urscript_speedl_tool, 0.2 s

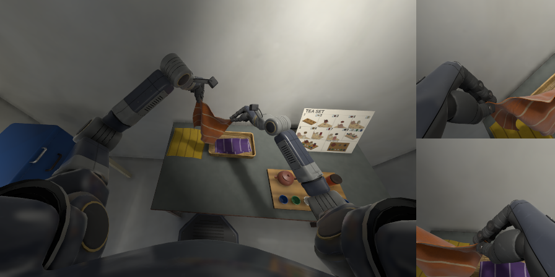R 126 525 475, -68 71 19, 22 -5 97, 0, tips 15 40 125, 26 46 124, 8 48 126, -10 43 56, -22 42 51. L -40 417 495, 2 100 6, -29 7 -96, 0, tips 15 -40 125, 23 -50 125, 6 -48 126, -10 -43 56, -22 -42 51. Base. Head 3 56. Camera 870, 0 83 56, 100 0 0

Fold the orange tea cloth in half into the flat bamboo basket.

speedl(in_tool([-0.018, 0.078, -0.110, 0.13, -0.52, -0.23]), a=5) # right
rq_move(255) # right
set_thumb([0.000, 0.000, 0.000]) # right
set_index([0.000, 0.000, 0.000]) # right
set_middle([0.000, 0.000, 0.000]) # right
set_ring([0.000, 0.000, 0.000]) # right
set_little([0.000, 0.000, 0.000]) # right
speedl(in_tool([0.041, -0.064, 0.008, -0.02, 0.01, -0.02]), a=5) # left
rq_move(254) # left
set_thumb([0.000, 0.000, 0.000]) # left
set_index([0.000, 0.000, 0.000]) # left
set_middle([0.000, 0.000, 0.000]) # left
set_ring([0.000, 0.000, 0.000]) # left
set_little([0.000, 0.000, 0.000]) # left
set_base([0.000, 0.000, 0.00])
set_head([0.00, 0.00])
